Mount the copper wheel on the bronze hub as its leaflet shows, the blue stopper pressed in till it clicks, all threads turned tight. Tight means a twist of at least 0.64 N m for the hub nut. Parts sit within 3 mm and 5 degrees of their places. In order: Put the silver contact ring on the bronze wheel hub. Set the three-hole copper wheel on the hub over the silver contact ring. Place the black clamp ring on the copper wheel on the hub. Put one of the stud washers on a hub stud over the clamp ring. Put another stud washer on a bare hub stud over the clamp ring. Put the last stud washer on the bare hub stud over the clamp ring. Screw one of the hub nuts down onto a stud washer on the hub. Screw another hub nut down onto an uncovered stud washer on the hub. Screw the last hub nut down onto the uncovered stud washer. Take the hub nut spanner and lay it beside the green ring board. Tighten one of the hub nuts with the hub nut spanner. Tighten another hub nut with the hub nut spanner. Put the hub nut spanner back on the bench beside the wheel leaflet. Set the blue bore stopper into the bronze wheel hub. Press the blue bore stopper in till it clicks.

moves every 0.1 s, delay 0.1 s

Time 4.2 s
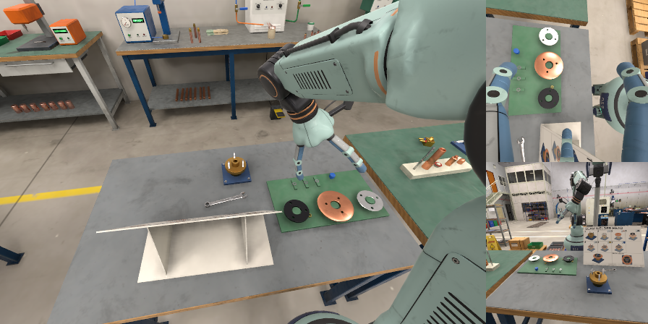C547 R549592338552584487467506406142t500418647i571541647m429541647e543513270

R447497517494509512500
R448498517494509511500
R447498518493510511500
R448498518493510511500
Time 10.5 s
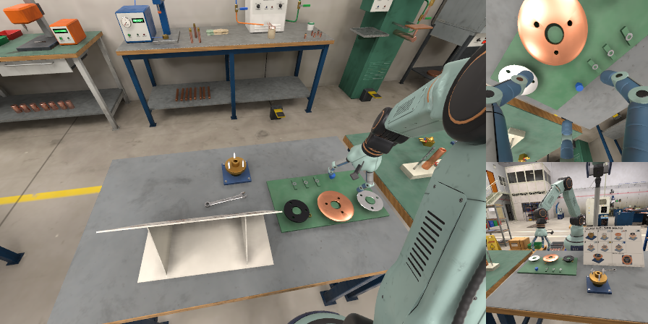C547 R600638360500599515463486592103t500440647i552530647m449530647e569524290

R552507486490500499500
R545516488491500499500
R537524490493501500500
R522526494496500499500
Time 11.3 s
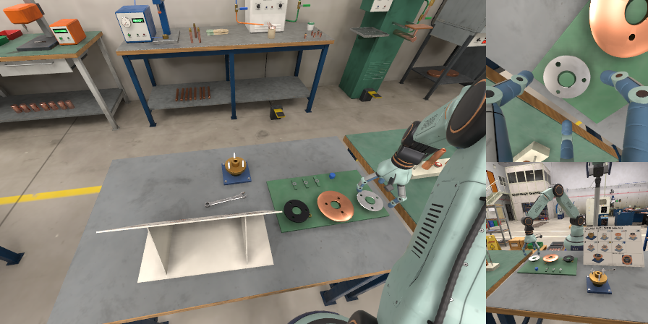C547 R623651354500600500463500593103t500440647i552530647m448530647e583535299

hold
R500502500
R499511499
R499521498
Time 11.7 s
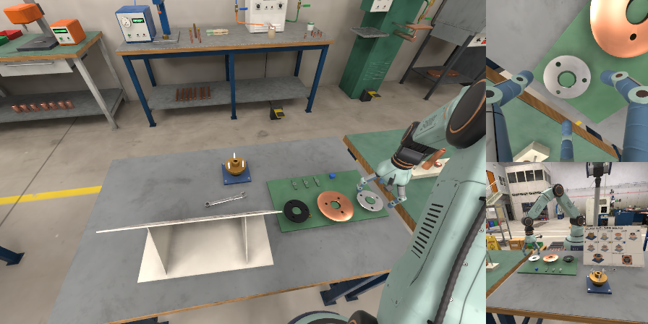C547 R623653354500600500463500593103t500440647i552530647m448530647e583535299

R499525498
R499525498
R499522499
R499517500
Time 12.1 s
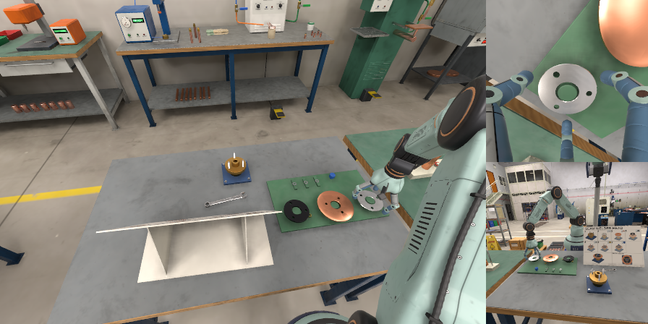C547 R622664353500600500463500593103t500440647i552530647m448530647e586540303

R500509500
hold
hold
hold
Rt500507500i496498500m504498500
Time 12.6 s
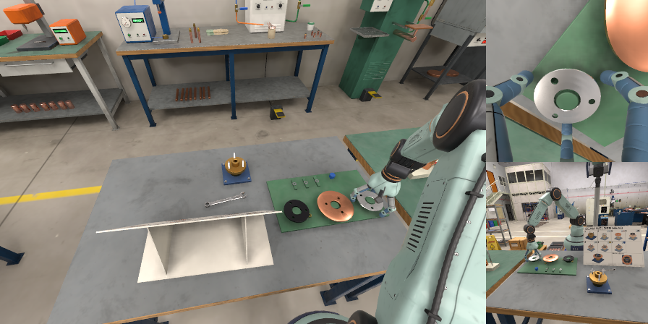C547 R622666353500600500463500593103t500440647i552530647m448530647e586541304

hold
Rt500506500i496498500m504498500
Rt500506500i496497500m504497500
Rt500506500i496497500m504497500
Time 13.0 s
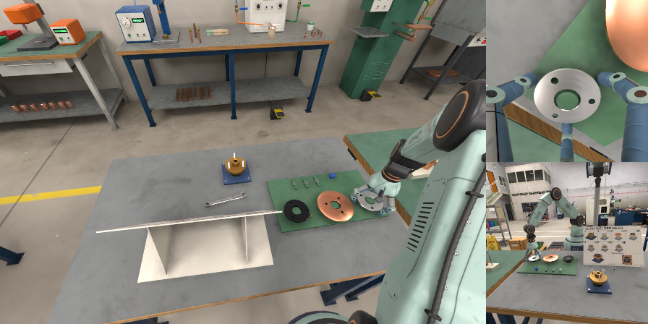C547 R622666353500600500463500593091t500448647i547527647m453527647e586541304

Rt500506500i496497500m504497500
Rt500506500i496498500m504498500
Rt500506500i496498500m504498500
Rt500506500i495498500m504498500
hold
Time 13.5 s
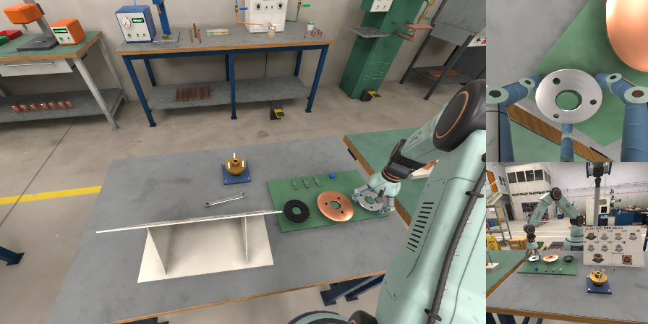C547 R622666353500600500463500593084t500453647i544525647m455527647e586541304

Rm504497500
Rt500504499i496497500m504496500
R500498500t500503499m503496500
R500490500
R499480500
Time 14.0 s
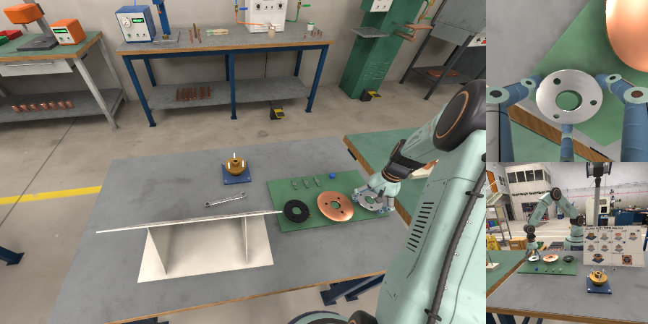C547 R622666353500600500463500593083t500453647i543525647m455526647e586540303

R497469501
R493460502500501500500
R483458505500503500500
R473462508500504500500
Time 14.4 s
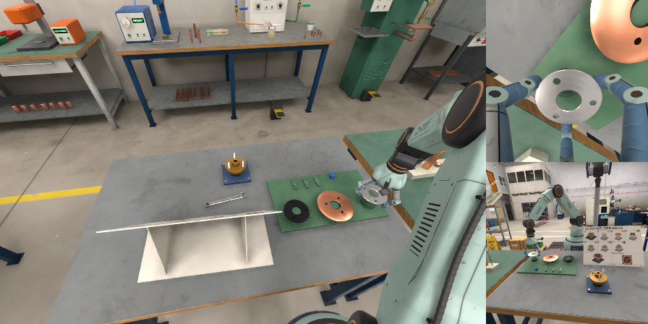C547 R620651353500600500464500593083t500453646i543525647m454526647e580532297

R464472511500505500500
R458482513499507501500
R454491515499507501500
R453497515500507500500
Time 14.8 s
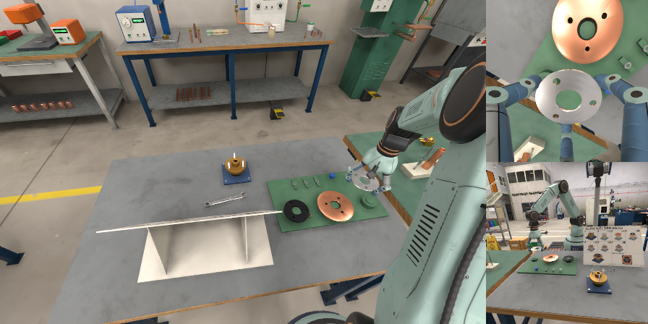C547 R603640358500600500473500596083t500453646i543525647m454525647e570528295

R452499515500507500500
R452500514500507501500
R452500515501507501500
R453500515501507501500
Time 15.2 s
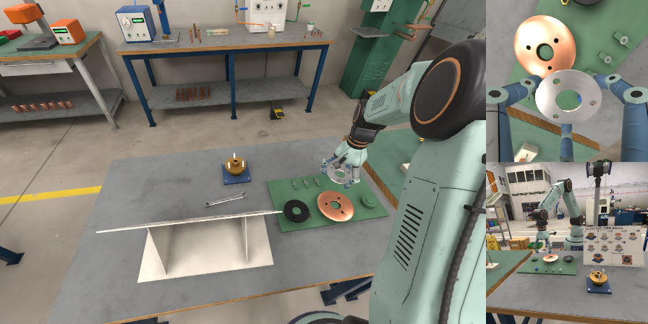C547 R582640365501600500483501599083t500453646i543525647m454525647e561527297

R453499515500508501500
R452499515500508501500
R452500514500507501500
R452500514500507501500
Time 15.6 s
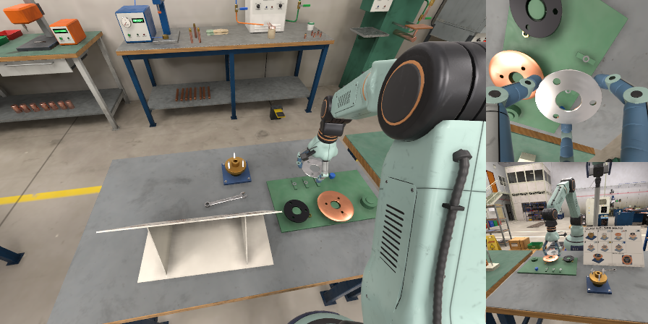C547 R561640371500600500495500600083t500453646i543525647m454525647e553529300

R453499515501507501500
R453500514501507500500
R453500514500507500500
R452499515500507501500
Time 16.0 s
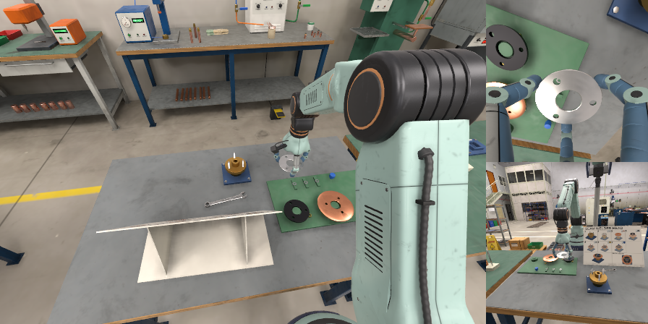C547 R540640377501600500506500600083t500453646i543525647m454525647e545533304

R453499515501507501500
R453500514501507501500
R453500514500507501500
R453500515500507501500
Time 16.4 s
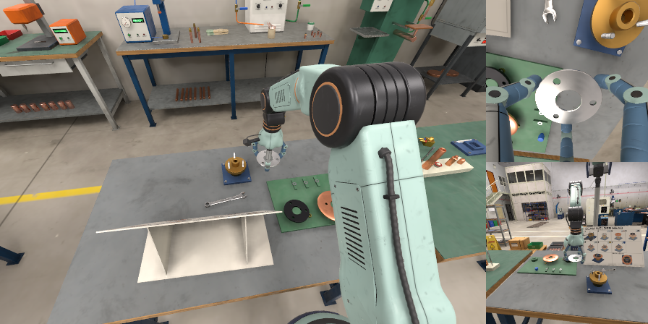C547 R519640384500600500517500599083t500453646i543525647m454525647e536540309

R453500515500507500500
R455501514501507500500
R460505512501506501500
R467509509500505501500
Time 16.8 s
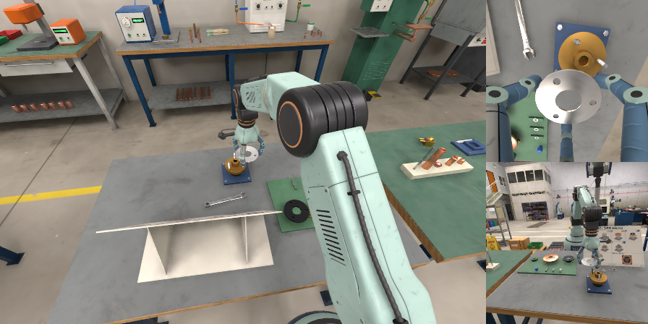C547 R499640390501600500527500596083t500453646i543525647m454525647e526549314

R481514506
R493515503501501501500
R499509500
R500503499
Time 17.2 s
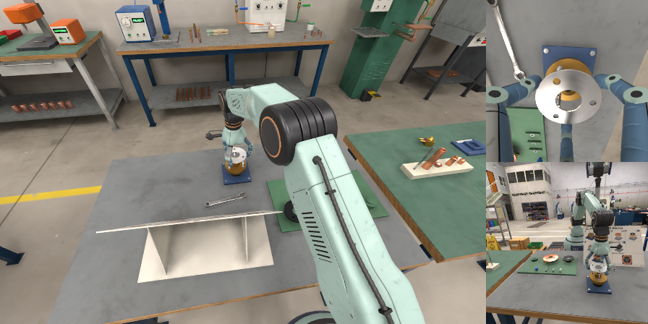C547 R492646392500600500531500595083t500453646i543525647m454525647e523554316

hold
hold
R501502500500499499500
R501505500501497499500
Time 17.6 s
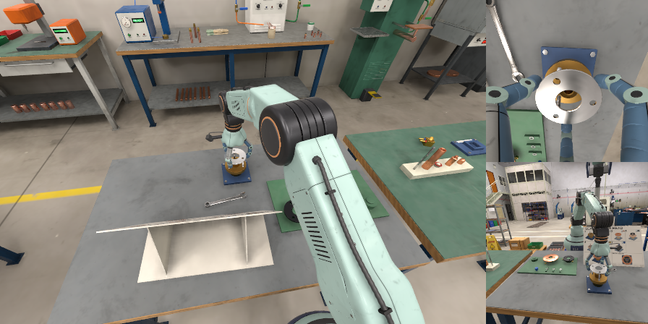C547 R492647392500600500530500595083t500453646i543525647m454525647e523555316

R500506500
R500505500
R500506500
R500506500
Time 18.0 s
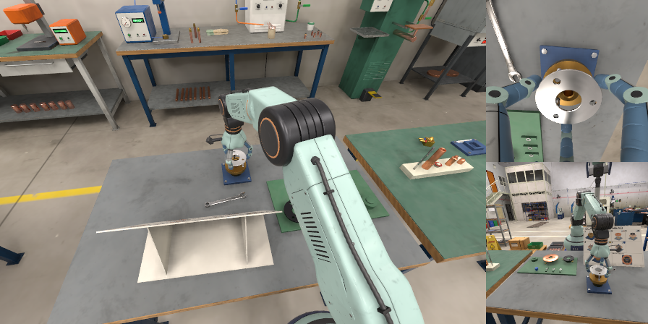C547 R492650392500600501528499596083t500453646i543525647m454525647e523555317

R500507500
R500509500
R500511500
R500510500
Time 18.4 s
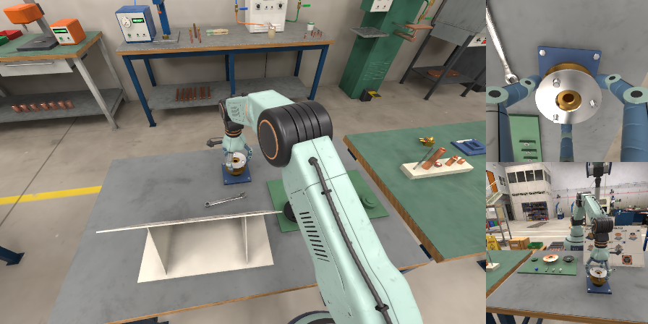C547 R492654392500600501528499596083t500453646i543525647m454525647e522557318

R500506500
hold
hold
R500501500t500501500i498499500m503498500
R500502500t500501500i499500500m501499500
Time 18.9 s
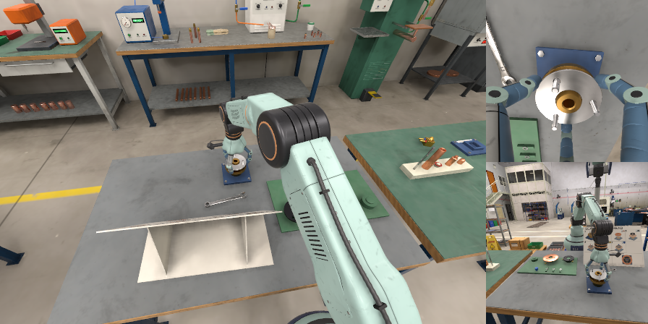C547 R492656392500600501528499596083t500453646i543525647m454525647e522558318

R500503500t500499500i501501500m499501500
R500503500t500497500i503502500m497502500
R500504500t500495500i504502500m496502500
R500503500t500489500i508504500m492505500
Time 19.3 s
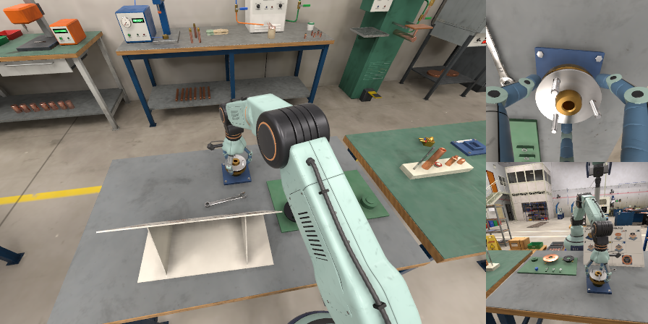C547 R492657392500600501528499596089t500450647i546527647m452527647e522559319

Rt500491500
Rt500495500i504502500m498501500
Rm502499499
Ri499499499
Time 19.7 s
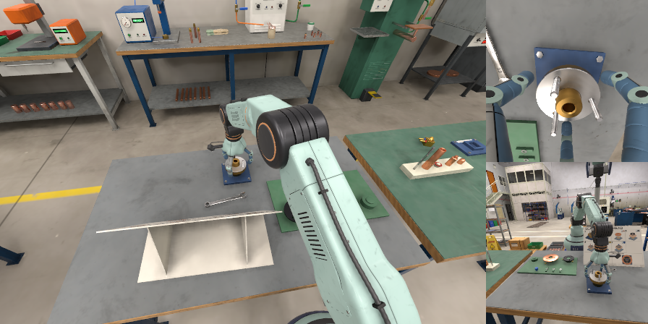C547 R492658392500600501528499596103t500441647i552530647m448530647e522559319

R500498500t500493500i505503499m496503500
R500489500t500481500i516509499m485509500
R501478500t500479500i519511500m481511500
R503465499t500485500
R508459496501500500500t500493500
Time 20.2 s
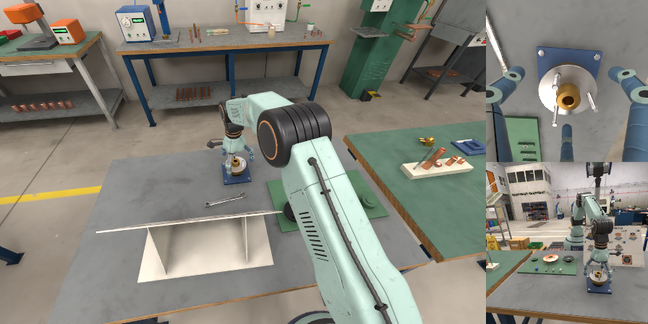C547 R492651392500600501528499596141t500422647i568539647m432539647e523554316

R523469488505500501500t500497500m499501500
R539484480509500501500t500500499
R547493476511500501500t500501500
R549496475511500501500
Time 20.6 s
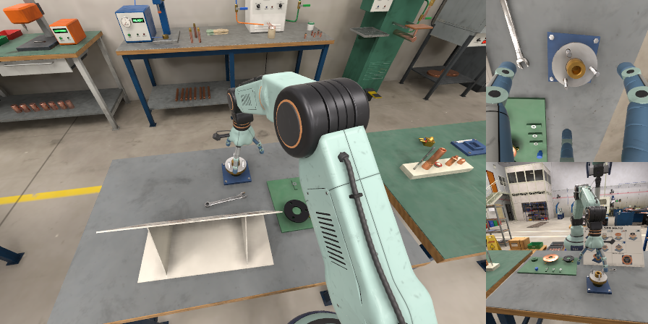C547 R505640386499599511528490595142t500418647i571541647m429541646e532536304

R548497476511500501500
R548498476510500500500
R548499476508500500500
R548499476505500500500
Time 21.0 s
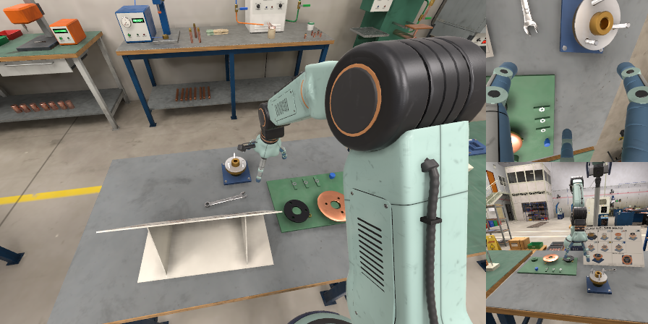C547 R526638376497596527529475592142t500418647i571541647m429541646e543523291

R548499477
R549500477
R549501477496500499500
R548501478493500499500
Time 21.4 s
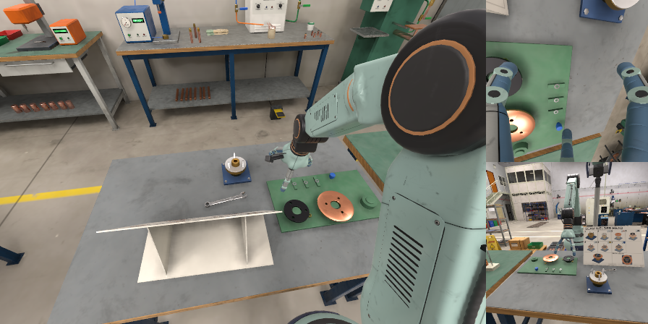C547 R547638366497595530529472592142t500418647i571541647m429541646e550519284

R548502479491500499500
R548503478489500498500
R548503478487501498500
R548504479487501498500
